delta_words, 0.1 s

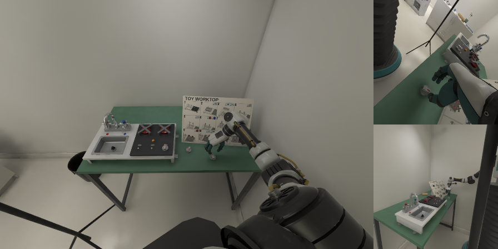R 155 679 485, 0 100 0, -98 0 -20, 33, tips 15 23 124, 24 71 125, 6 71 125, -10 40 66, -21 39 59. Base. Head -30 44. Camera 1551, 0 70 72, 100 0 0

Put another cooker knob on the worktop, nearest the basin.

R down 12 close 5t500504500i500496500m500495500r500500499l500500500 B500500500 E501500
